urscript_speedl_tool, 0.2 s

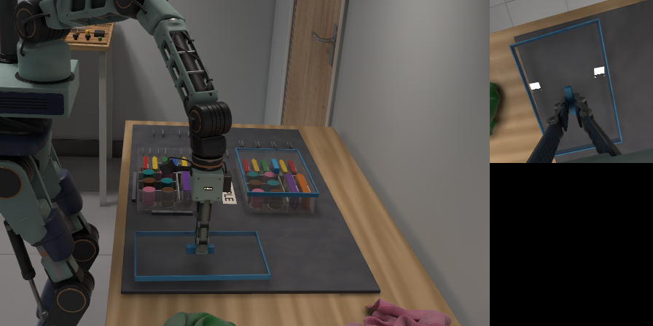R -32 759 1274, -1 100 -1, -15 1 99, 13. Base. Camera 822, 3 41 91, 100 -8 0

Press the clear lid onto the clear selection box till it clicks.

speedl(in_tool([0.009, 0.041, -0.188, -0.02, 0.00, -0.17]), a=5)
rq_move(243)
set_base([0.000, 0.000, 0.00])
